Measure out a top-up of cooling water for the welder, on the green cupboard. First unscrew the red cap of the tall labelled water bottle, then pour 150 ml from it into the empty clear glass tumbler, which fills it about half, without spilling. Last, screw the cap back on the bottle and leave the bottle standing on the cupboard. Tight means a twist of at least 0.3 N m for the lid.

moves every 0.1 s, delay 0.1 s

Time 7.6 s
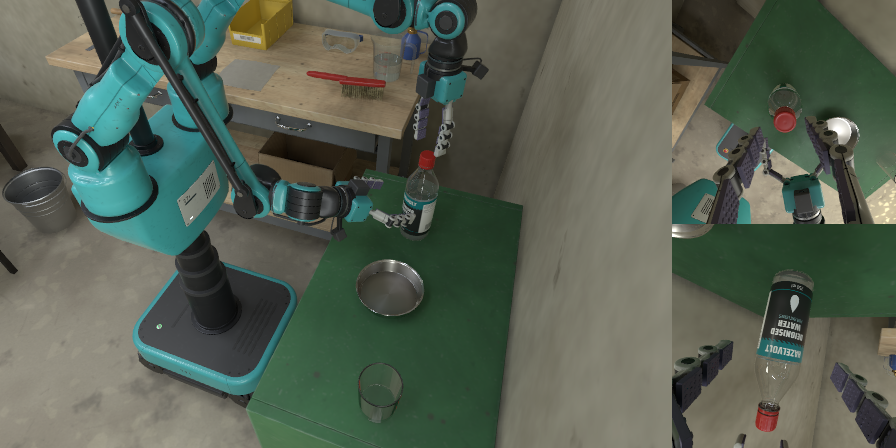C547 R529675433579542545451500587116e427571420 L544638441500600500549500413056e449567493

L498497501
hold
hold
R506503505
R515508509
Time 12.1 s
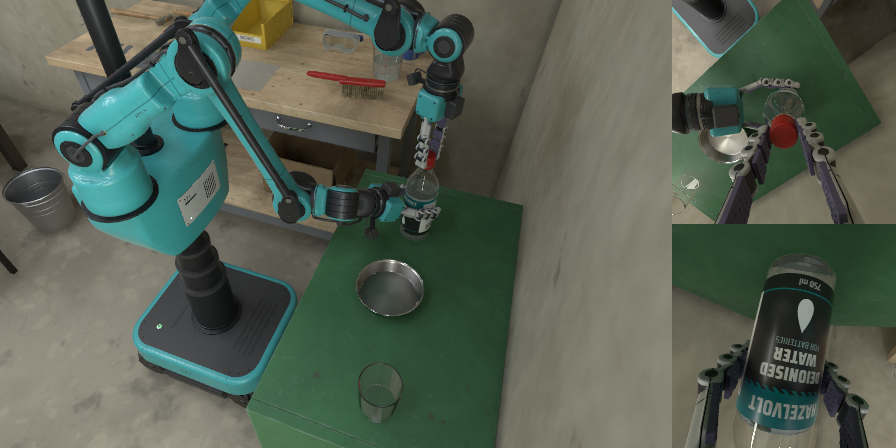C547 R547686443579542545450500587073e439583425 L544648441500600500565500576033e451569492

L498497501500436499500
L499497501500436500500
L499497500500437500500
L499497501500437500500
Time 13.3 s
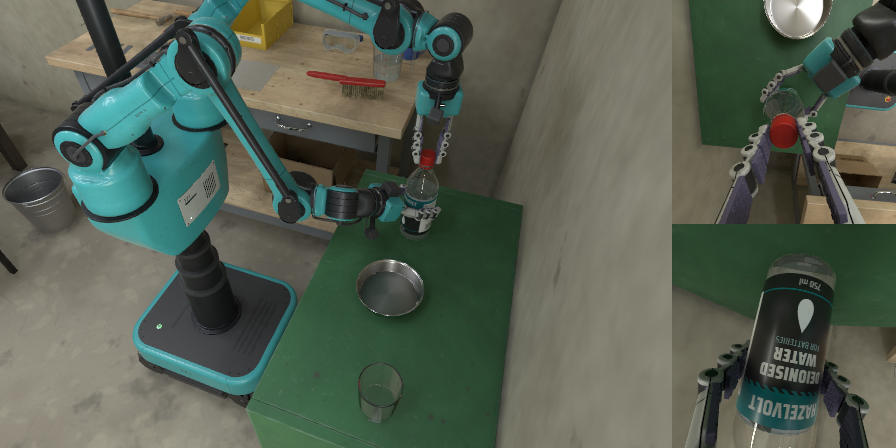C547 R547686443579542545450500587073e439583425 L544648441500600500401500484033e450568492

L498497500500449500500
L498496500500463500500
L498489501500479500500
L499482503
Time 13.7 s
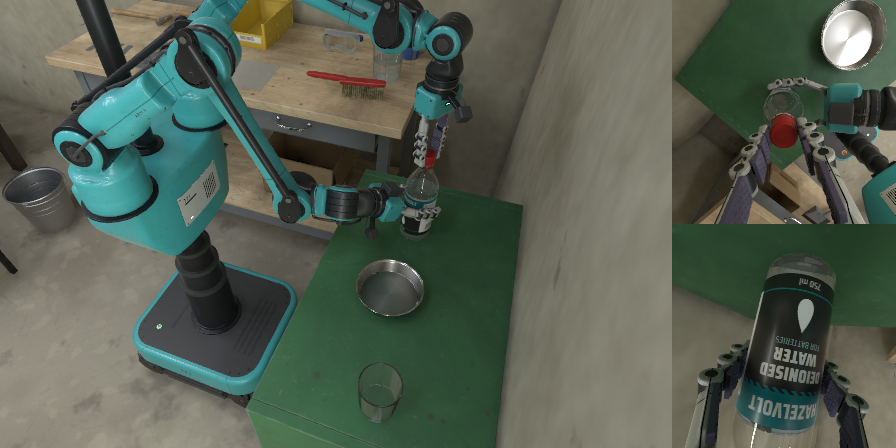C547 R547686443579542545450500587073e439583425 L544647441500600500426500432033e450568492

L504473515
L510470529
L515477545
L518487552
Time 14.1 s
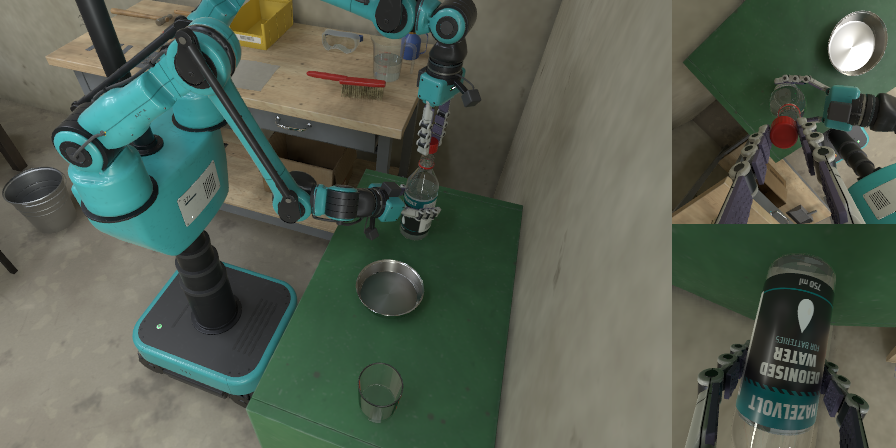C547 R547686443579542545450500587073e439583425 L545640445500600500429500429033e450567494

L517495548
L513497538
L507498522
L502498510
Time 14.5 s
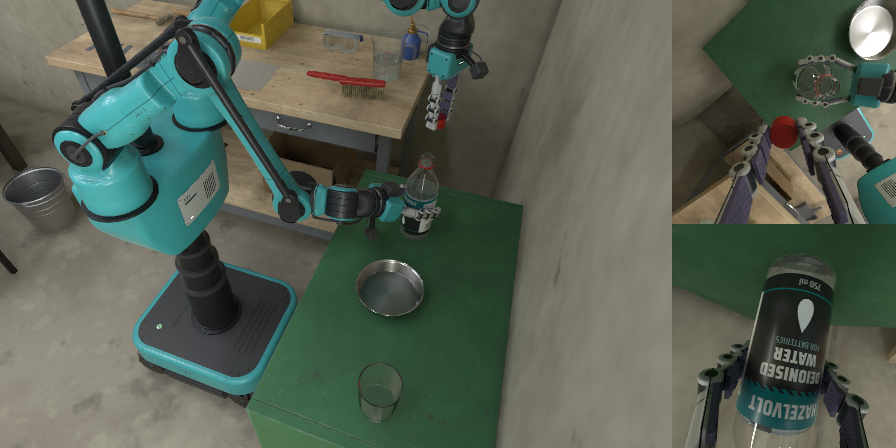C547 R547686443579542545450500587073e439583425 L552637463500600499429500429033e451566501

hold
hold
hold
R498491500
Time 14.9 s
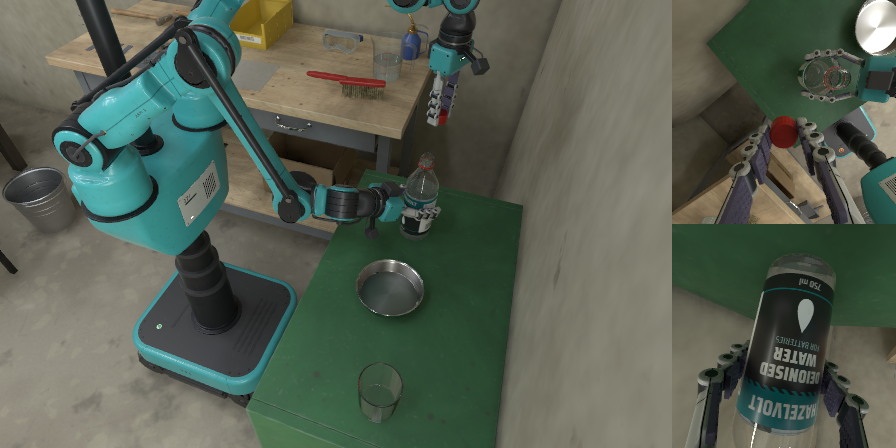C547 R547686443579542545450500587073e439583425 L553637464500600500429500429033e451566501

R497483499
R494468493503500501500
R489457486506500503500
R483453476511500506500
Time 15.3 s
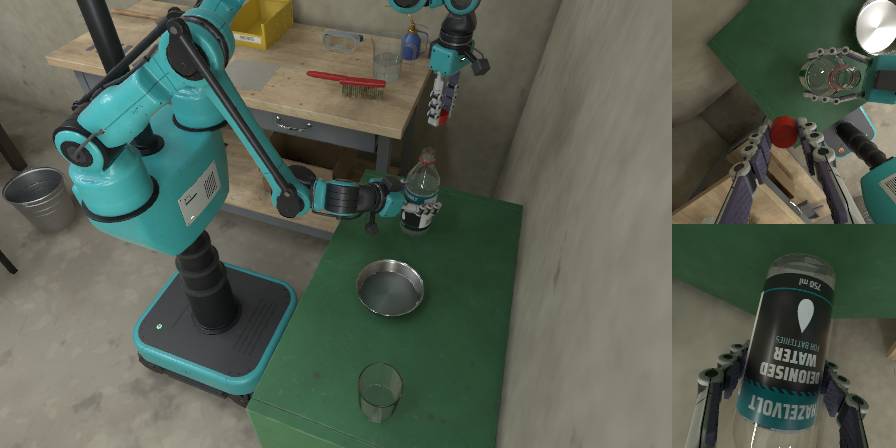C547 R547680442578542546450498587073e436580425 L553637464500600500429500429033e451566501

R478457468515500508500
R474466461518500509500
R471474457520500510500
R469481454520500510500
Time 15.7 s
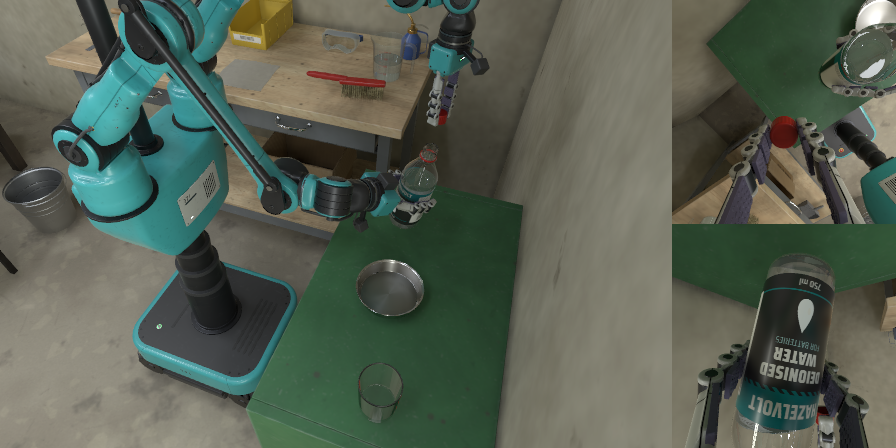C547 R538665428573541554452474584073e425570417 L552637464500600500429500429033e451566501

R468487452519500510500
R467493450519500510500
R467498449518500510500
R467502449518500510500
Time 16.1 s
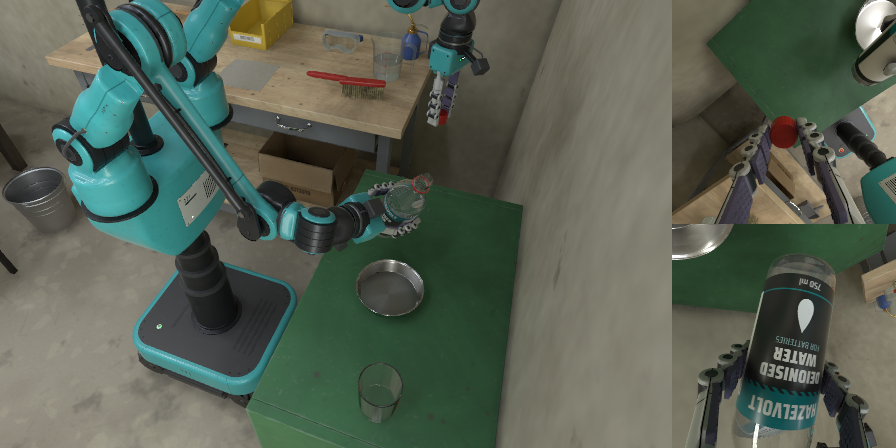C547 R527663411568536563457449575073e421571406 L552637464500600500429500429033e451566501

R467506450517500510500
R468509451517500510500
R468512451517500509500
R468515452517500509500
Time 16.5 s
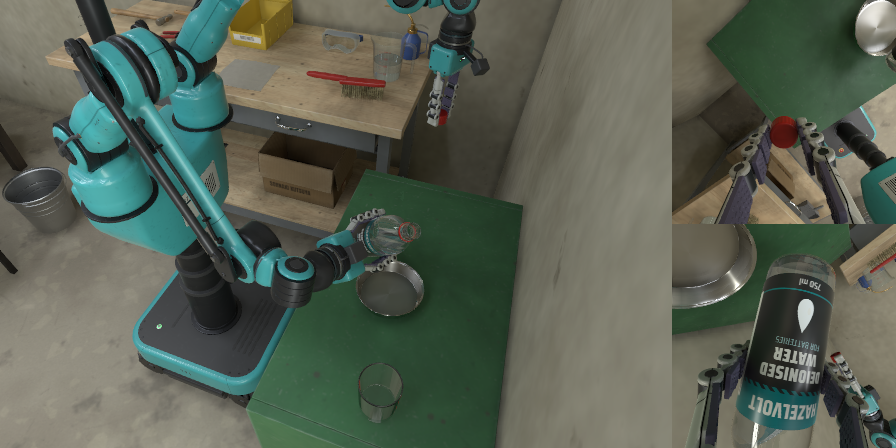C547 R517665395565531569464432564073e420575397 L552637464500600500429500429033e451566501

R468518453517500509500
R469521454517500510500
R471524455516499510500
R473524460515499509500
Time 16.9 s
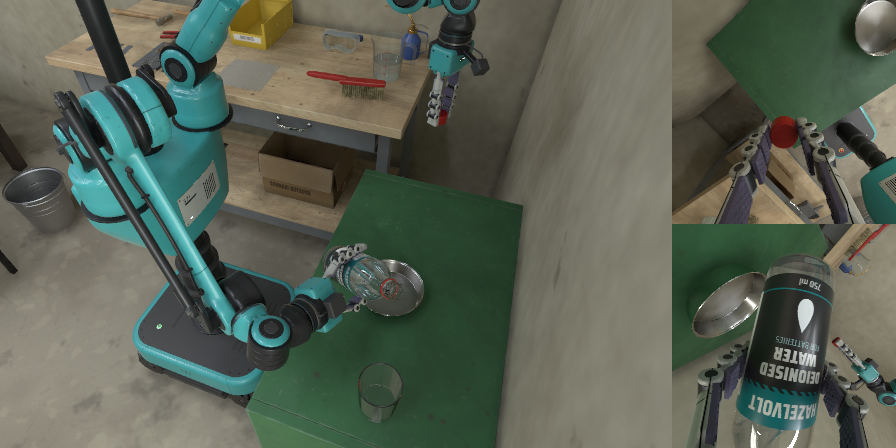C547 R505673376561522576474415546073e418590380 L552637464500600500429500429033e451566502

R477523466514500508500
R483518476510500506500
R488512485507500504500
R494505494
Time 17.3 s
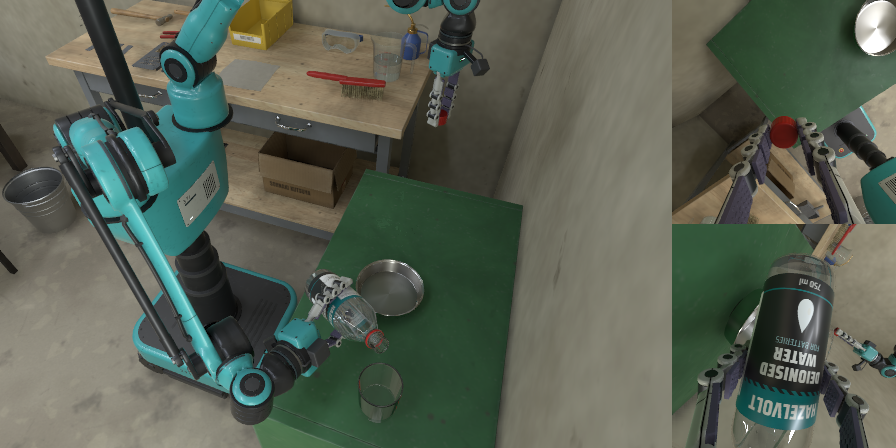C547 R499680367560516579480408535073e417600373 L552637464500600500429500429033e451566502

hold
R499498501
hold
hold
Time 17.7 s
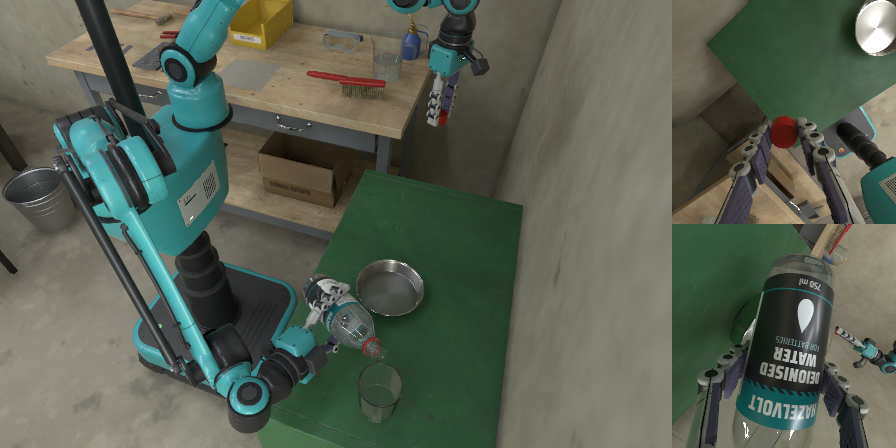C547 R498682365560516579481408533073e417603372 L552637464500600500429500429033e451566502

R498497502504500502500
R498497504507500504500
R498497504510500506500
R498497504510500506500
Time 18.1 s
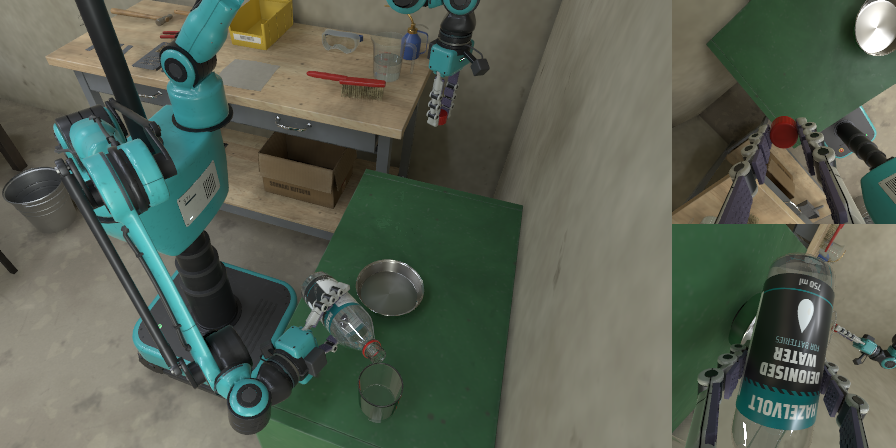C547 R498682366559513580485405526073e417604371 L552637464500600500429500429033e451566501

R498497504510500506500
R498496503509500505500
R498493503509500505500
R499490502508500505500
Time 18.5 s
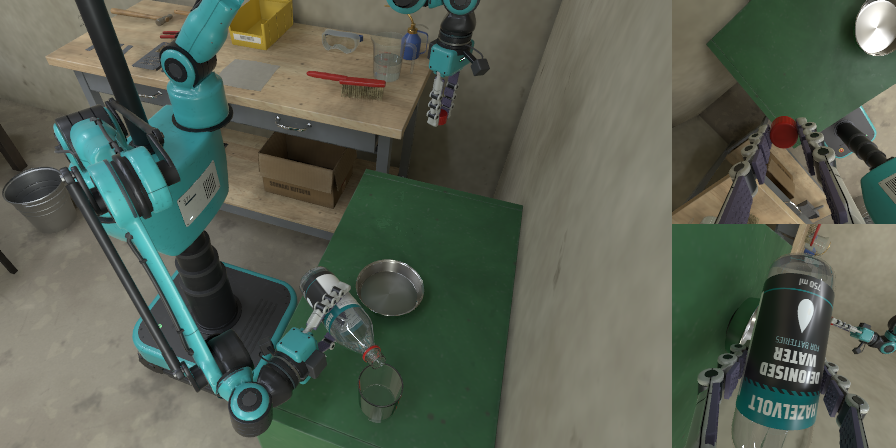C547 R497682366558508581490402516073e418606371 L552637464500600500429500429033e451566501

R499491502
hold
R499495502501500500500
R499496501501500500500
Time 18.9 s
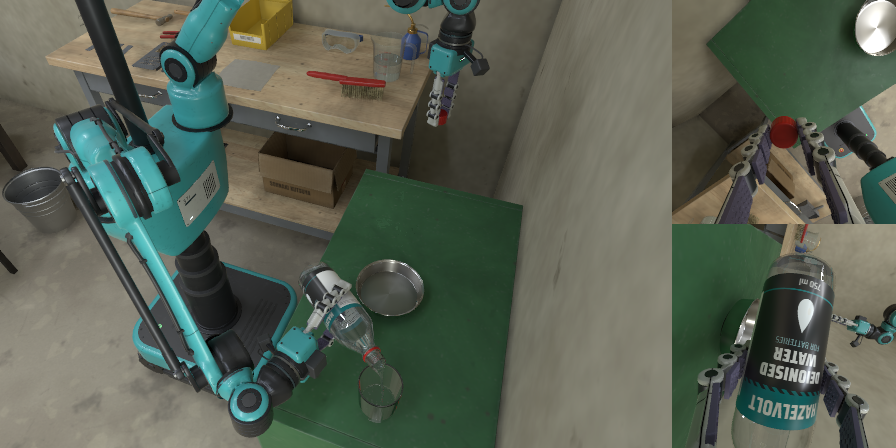C547 R497680367558505581494401511073e418606370 L552637464500600500429500429033e451566501

hold
hold
R499496502
R499496502501500501500
